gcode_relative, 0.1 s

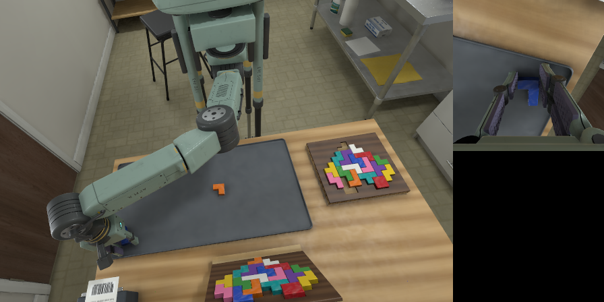R 740 -382 29, 0 0 -100, 23 -97 0, 34. Base. Camera 942 -56 704, -56 0 -83, 14 98 -10

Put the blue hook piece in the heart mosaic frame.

G91 G1 X0.0 Y0.0 Z2.9 A0.0 B0.0 C0.0 S25.7
